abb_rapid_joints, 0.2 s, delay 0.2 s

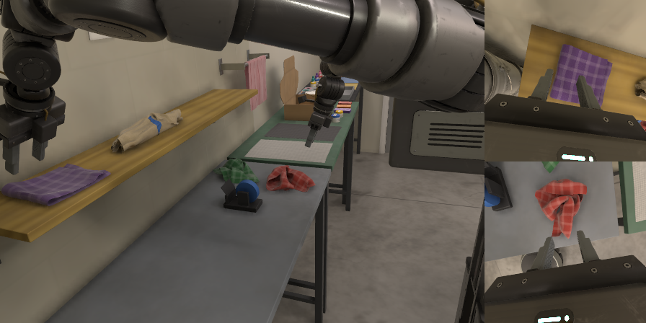R joints 91 80 -120 121 -47 -25 -59, 411 -476 181, 34 1 -94, 1 -100 -1, 42. L joints 113 39 -116 75 -55 4 -50, 731 367 423, 53 -7 -85, 0 -100 8, 44. Torso joints 941. Base. Camera 128 759 637, 38 -84 -38, -92 -38 -8
T_ROB_R: MoveAbsJ [91.1,80.0,-119.7,120.7,-47.2,-24.9,-59.0], vmax, fine, tool0;
T_ROB_R: g_MoveTo 42.2;
T_ROB_L: MoveAbsJ [112.9,38.9,-115.8,74.7,-55.5,4.2,-49.8], vmax, fine, tool0;
T_ROB_L: g_MoveTo 43.7;
Set_torso [940.8];
Set_base [0.0,0.0,0.0];

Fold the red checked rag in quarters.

T_ROB_R: MoveAbsJ [91.1,80.1,-119.7,120.6,-47.1,-24.8,-59.1], vmax, fine, tool0;
T_ROB_L: MoveAbsJ [118.7,36.9,-115.3,78.6,-64.3,7.7,-48.7], vmax, fine, tool0;
